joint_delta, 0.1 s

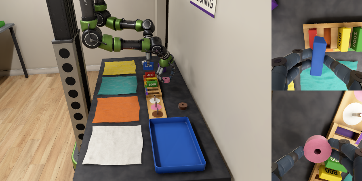R joints -3 -7 91 19 -47 151, 478 -177 108, 1 0 -100, -92 -40 -1, 42, tips 0 -29 145, 12 29 146, -12 30 147. L joints -25 -5 95 38 -79 104, 386 7 140, -1 1 -100, -13 -99 -1, 17, tips 0 19 145, 12 -15 146, -12 -15 146. Torso joints 837. Base. Camera 274 -1376 737, 1 86 -50, 100 -4 -5

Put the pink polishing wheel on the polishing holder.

R579459538515497475485t500511498i500491498m500490498 L421543451486570579485t500489496i500510496m500509496 B500500500
